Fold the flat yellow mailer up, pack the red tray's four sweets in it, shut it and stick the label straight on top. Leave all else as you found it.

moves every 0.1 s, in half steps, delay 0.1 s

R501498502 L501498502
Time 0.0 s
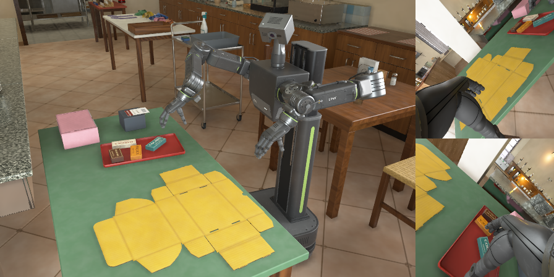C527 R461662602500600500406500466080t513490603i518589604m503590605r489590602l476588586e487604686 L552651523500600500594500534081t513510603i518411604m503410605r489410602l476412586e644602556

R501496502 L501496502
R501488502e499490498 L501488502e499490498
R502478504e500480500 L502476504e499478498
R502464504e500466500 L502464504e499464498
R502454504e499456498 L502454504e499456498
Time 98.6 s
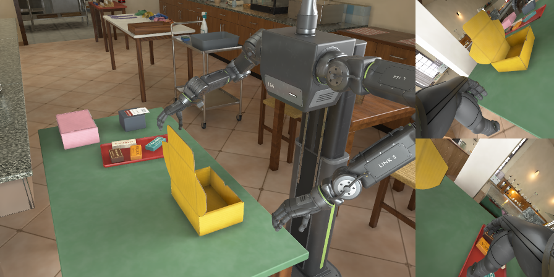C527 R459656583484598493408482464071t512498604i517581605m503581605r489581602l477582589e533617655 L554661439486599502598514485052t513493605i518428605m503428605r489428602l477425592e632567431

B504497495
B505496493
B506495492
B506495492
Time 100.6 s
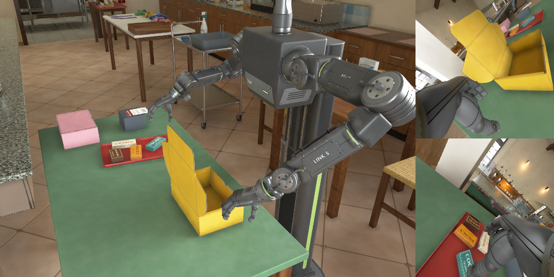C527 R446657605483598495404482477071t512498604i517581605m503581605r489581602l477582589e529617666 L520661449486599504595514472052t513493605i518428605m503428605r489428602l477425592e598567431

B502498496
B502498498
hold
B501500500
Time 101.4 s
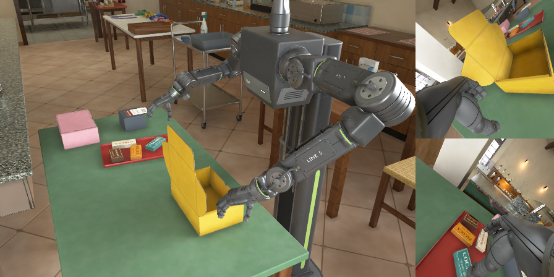C527 R445657607483598496404482478071t512498604i517581605m503581605r489581602l477582589e529617667 L517661450486599504595514471052t513493605i518428605m503428605r489428602l477425592e594567432

B503498497
B503497496
B503497495
B504497495
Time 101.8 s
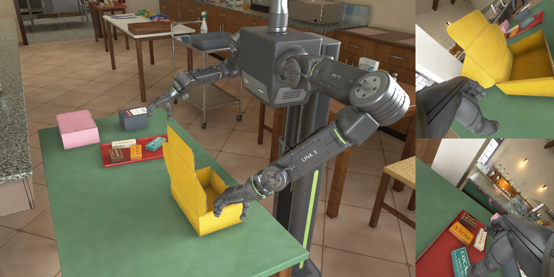C527 R444657609483598496404482479071t512498604i517581605m503581605r489581602l477582589e529617668 L514661452487599504594514470052t513493605i518428605m503428605r489428602l477425592e592567432

B504497495
B504497495
B504497495
B504496494
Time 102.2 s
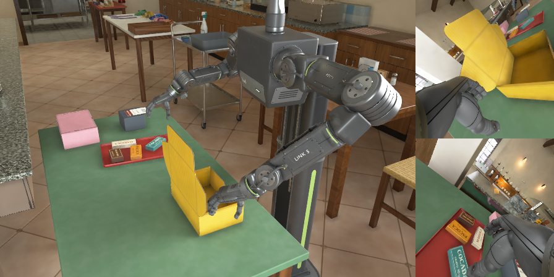C527 R442657612483598496403482481071t512498604i517581605m503581605r489581602l477582589e528617669 L511661453487599504594514468052t513493605i518428605m503428605r489428602l477425592e587567432

B503496494
B503497495
B503498496
Lr501499500 B503498496
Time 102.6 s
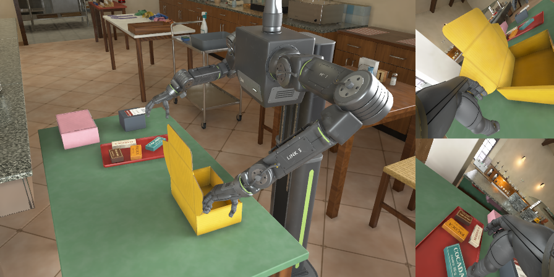C527 R441657615483598496403482482071t512498604i517581605m503581605r489581602l477582589e528617671 L507661455487599504593514467052t513493605i518428605m503428605r489428602l477425592e583567433

B503498497
B502498497
B502498498
hold
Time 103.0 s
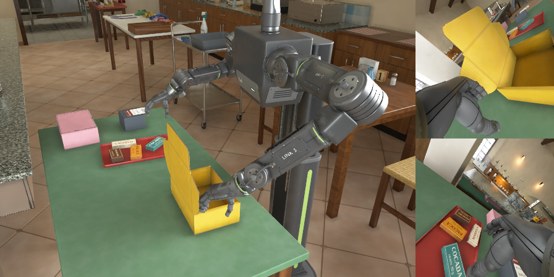C527 R441657616483598496403482483071t512498604i517581605m503581605r489581602l477582589e528617672 L505661456487599505593514466052t513493605i518428605m503428605r490428602l477425592e581567433

hold
hold
R488508486501500497500i500499500 L515498499
R469518471501498493500i501500500 L530496497501502502500
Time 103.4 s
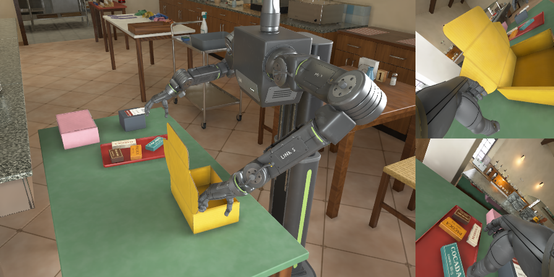C527 R440657616483598496403482483071t512498604i517581605m503581605r489581602l477582589e528617672 L504661456487599505593514466052t513493605i518428605m503428605r490427602l477425592e580567433

R441534450502498487500t500501500i500499500m500499500l500499500 L550494496501504502500
R424544434503498485500r500499500 L563492495502506504500
R412548422504498482500t501506501i500497500m500498500 L572492495502508504500
R411548419504496482500t500501500i500499500m500499500l500498501 L575492496
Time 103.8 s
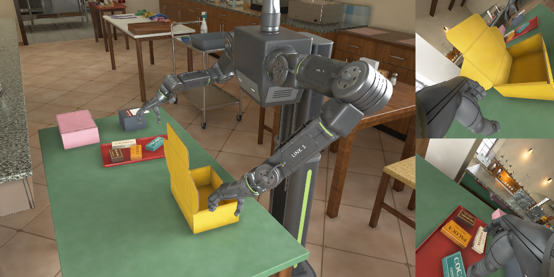C527 R430663608490600498402490483069t512499605i517580605m503580605r489581602l477581589e515622666 L513660455485599506592516464052t513493605i518428605m503428605r490427602l477425592e582562434

R424540427503496485500 L566492496501506502500
R443530445501496490500i500501500 L553494497501504502500
R469516467 L534496500
R485508485t500499500
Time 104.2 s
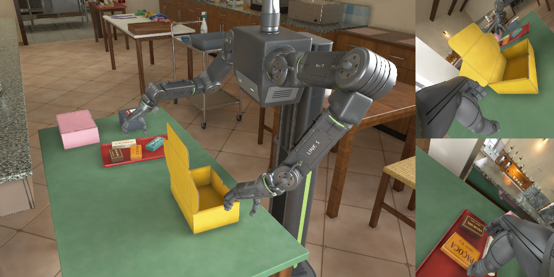C527 R418670596500600500402500480067t512500605i517579605m503580605r489580602l477579590e500630651 L523659454484598507590518461052t513493605i518428605m503428605r490427602l477425592e584555436

R496502497500500500500 L506498503
hold
hold
hold
hold
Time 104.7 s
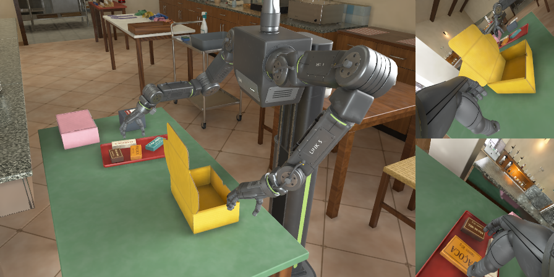C527 R417671595500600500402500480068t512499605i518580605m503580605r489580602l477579590e498631648 L524659454484598507590518461052t513493605i518428605m503428605r490427602l477425592e584554437

hold
R502498504 L501498502
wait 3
R501512502
R503528501
R503550501
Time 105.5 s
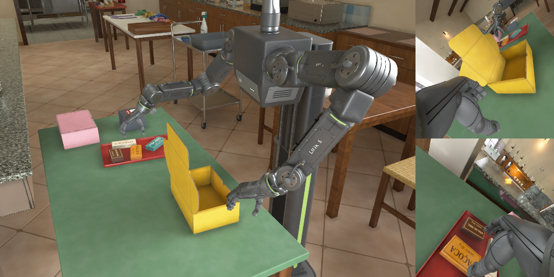C527 R417671595500600500402500480068t512499605i518580605m503580605r489580602l477579590e498631648 L524659454484598507590518461052t513493605i518428605m503428605r490427602l477425592e584554437

R504566503
R504576503
R503576501
R503564501
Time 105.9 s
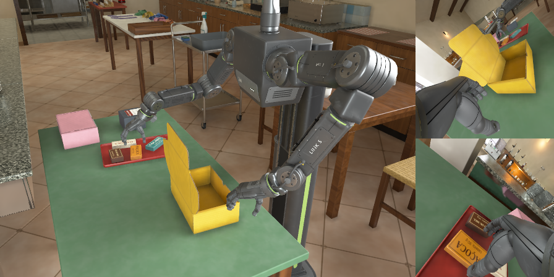C527 R417682595500600500402500480068t512499605i518580605m503580605r489580602l477579590e500634646 L524659454484598507590518461052t513493605i518428605m503428605r490427602l477425592e584554437

R503550501
R501530502
hold
hold
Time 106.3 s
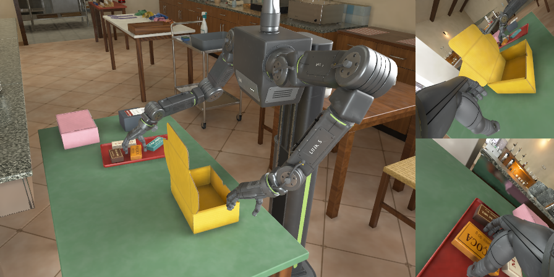C527 R417691595500600500402500480068t512499605i518580605m503580605r489580602l477579590e501636643 L524659454484598507590518461052t513493605i518428605m503428605r490427602l477425592e584554437

Rt500502500i500498500m500497500r500497500l500493502
Rt500504500i500495500m500495500r500495500l500490502
Rt500504500m500495500r500495500
Rt500504500i500495500m500495500r500495500l500494500
